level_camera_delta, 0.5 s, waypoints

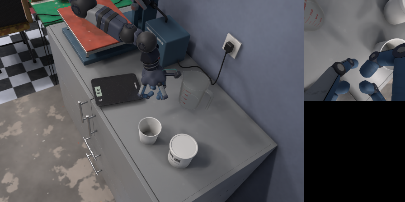R 111 819 696, 27 95 -16, -86 16 -49, 7, tips 0 0 146, 23 0 108, 0 23 109, -23 0 108. Base. Camera 955, 8 77 63, 99 -10 0

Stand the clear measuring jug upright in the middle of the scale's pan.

R499500500500500500501t500500500i499500501m500500500r500500500 B513509500
